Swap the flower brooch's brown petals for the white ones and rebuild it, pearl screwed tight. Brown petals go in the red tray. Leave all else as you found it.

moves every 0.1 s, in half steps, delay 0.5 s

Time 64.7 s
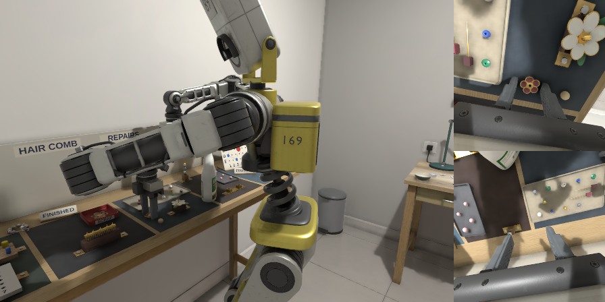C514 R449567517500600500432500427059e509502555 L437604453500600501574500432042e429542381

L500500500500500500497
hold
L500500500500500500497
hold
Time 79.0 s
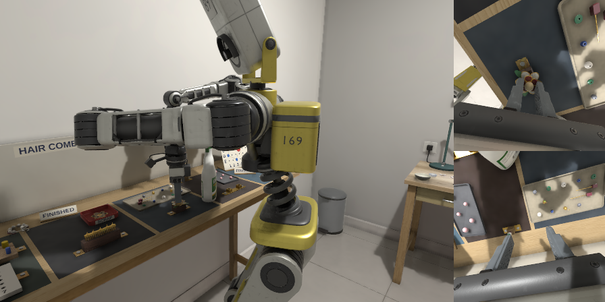C514 R449567517500600500432500427059e509502555 L459595462500600500472500596021e427524399

L500500500500388500500
L500500500500388500500e500510496
L500500500500388500500
L500500500500388500500
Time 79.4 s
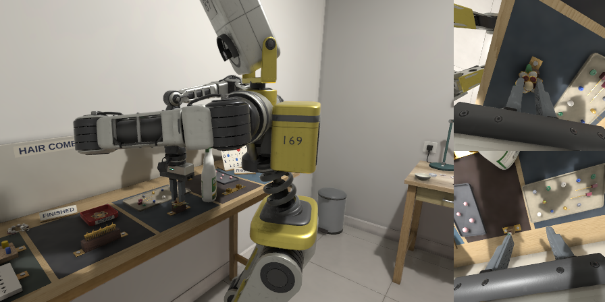C514 R449567517500600500432500427059e509502555 L459594462500600500406500534021e427527398

L500500500500388498500
L500500500500388498500e502516496
L500500500500388500500
L500498500500388500500
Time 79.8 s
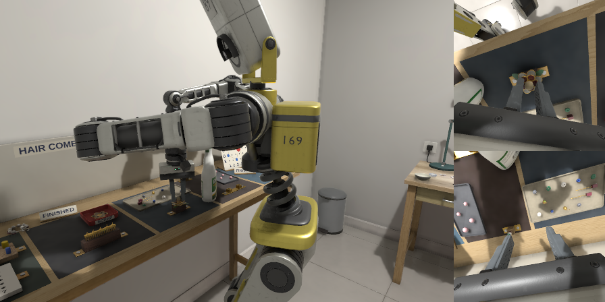C514 R449567517500600500432500427059e509502555 L459594462500600500412500453021e428530398

L500500500500388500500e504518498
L500500500498388500500
L500500500500388500500
L500500500500406500500e502514496
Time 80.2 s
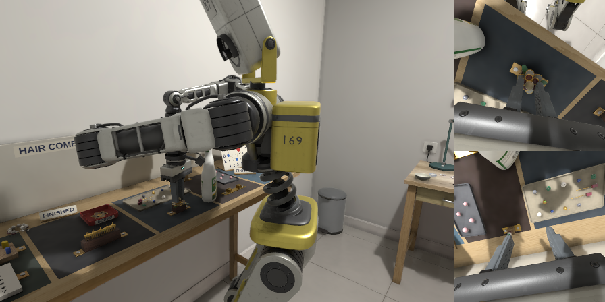C514 R449567517500600500432500427059e509502555 L459594462500600500466501406021e428534397

L500500500500438500500
L500500500500468500500
hold
L500500500
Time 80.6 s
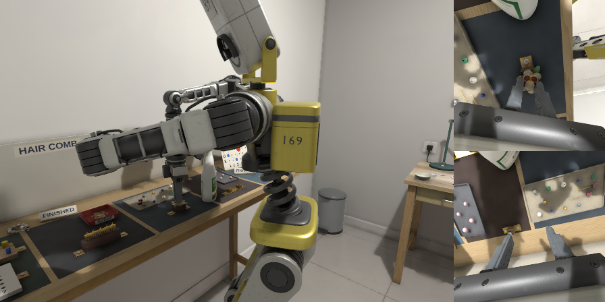C514 R449567517500600500432500427059e509502555 L459594462500600500547500412021e429537396

hold
L500500500500500500479
hold
hold
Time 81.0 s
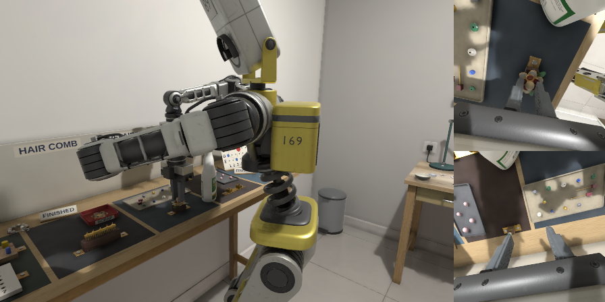C514 R449567517500600500432500427059e509502555 L459594462500600500578500437021e429540396

hold
hold
hold
L500500500500544500500
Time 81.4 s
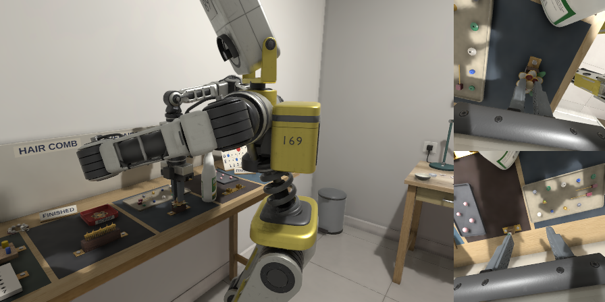C514 R449567517500600500432500427059e509502555 L459594462500600500578500437014e429540396

L500500500500588500500
L500500500500606500500
L500500500500606500500e494476501
L500500500500606500500
L500500500500606500500
L500500500500608502500
L500500500500608502500
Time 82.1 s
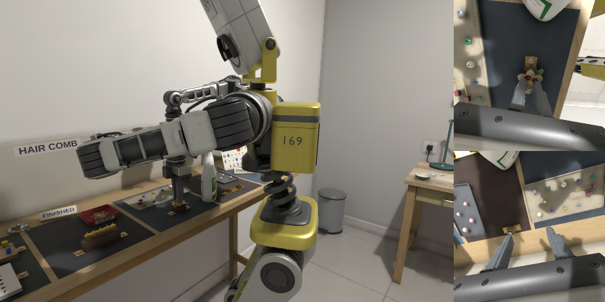C514 R449567517500600500432500427059e509502555 L459594462500600500554500416014e429539396

L498500500500606500500e497478506
L498500500500606500500
L498500500500606502500
L498500500500606502500
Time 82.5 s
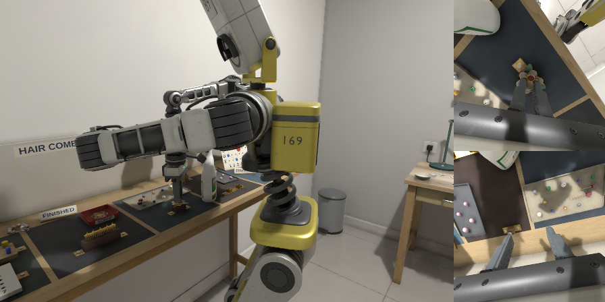C514 R449567517500600500432500427059e509502555 L459594462501600501469501405014e428534397

L498500500500606502500
L498500500502606502500e498480502
L498500500502608500500
L498500500500608500500
